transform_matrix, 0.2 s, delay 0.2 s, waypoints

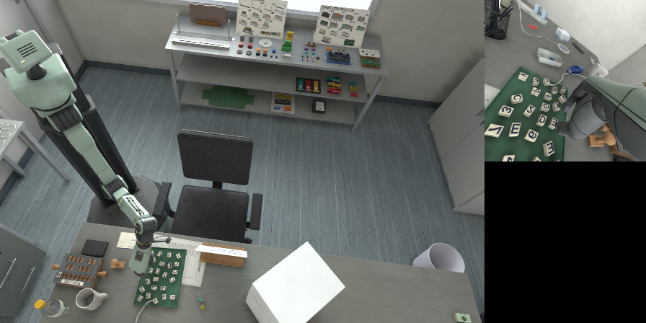R 689 -12 73, -1 0 -100, 58 -81 0, 14, tips 19 33 148, 20 80 150, 8 52 89, -13 49 79. Base. Camera 1165 103 1500, -43 35 -84, 57 82 5
matrix: 0.811 0.584 -0.006 0.689 0.584 -0.812 -0.002 -0.012 -0.006 -0.002 -1.000 0.073; gripper: 0.014; thumb: 0.019 0.033 0.148; index: 0.020 0.080 0.150; middle: 0.008 0.052 0.089; ring: -0.013 0.049 0.079
base: 0.000 0.000 0.000

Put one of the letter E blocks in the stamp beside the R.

matrix: 0.811 0.585 -0.003 0.688 0.585 -0.811 0.001 -0.013 -0.002 -0.002 -1.000 0.073
